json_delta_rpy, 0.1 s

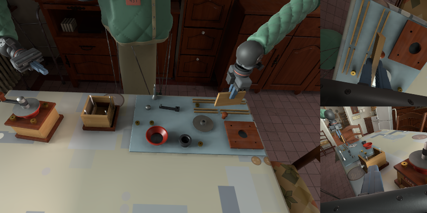R 324 -470 183, 70 68 -22, 70 -72 0, 0. L 593 293 133, 0 1 -100, 99 -13 0, 9. Base. Camera 1078 -175 716, -63 19 -75, 26 97 3

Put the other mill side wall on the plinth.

{"left": {"position": {"x": -3.7, "y": -22.3, "z": -0.4}, "rotation": {"roll": -0.2, "pitch": 0.1, "yaw": 3.6}, "grip": 0.00}}
